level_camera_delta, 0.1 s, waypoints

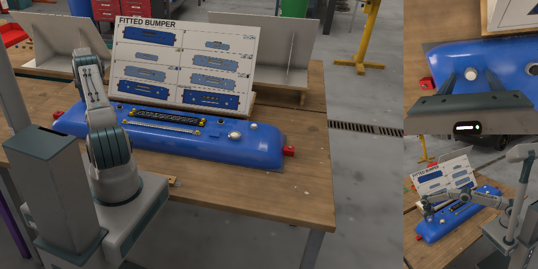R -541 801 1434, 0 100 1, 97 0 -26, 70. Base. Camera 890, 0 57 82, 100 0 0

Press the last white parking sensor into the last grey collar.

R499490495500500500500 B500500500
